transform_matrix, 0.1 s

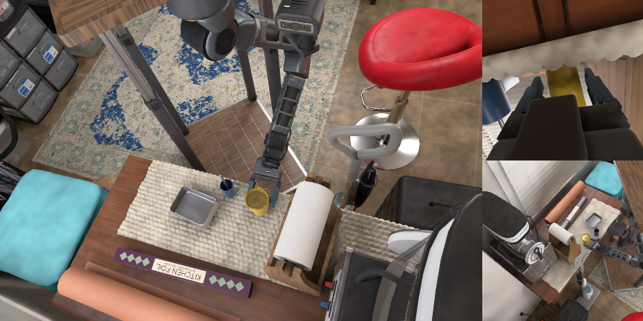R 589 -65 40, 69 -67 -29, 70 72 0, 79. Camera 980 -122 1129, -47 5 -88, 43 89 -17
matrix: -0.208 0.697 0.686 0.589 0.203 0.717 -0.667 -0.065 -0.957 0.000 -0.291 0.040; gripper: 0.079

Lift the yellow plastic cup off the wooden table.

matrix: -0.207 0.698 0.686 0.597 0.201 0.716 -0.669 -0.072 -0.958 0.000 -0.288 0.040; gripper: 0.078
